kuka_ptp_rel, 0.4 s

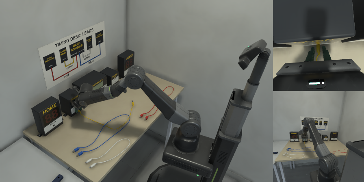R joints -13 58 58 -16 42 34, 801 65 49, 42 -9 -90, -20 -98 0, 26. Torso joints 370. Base. Camera 11 1055 1131, 28 -75 -60, -92 -38 4

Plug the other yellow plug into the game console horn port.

PTP_REL {A1 -0.23, A2 -3.44, A3 2.25, A4 0.22, A5 1.26, A6 -0.18}
GRIP(30.4)
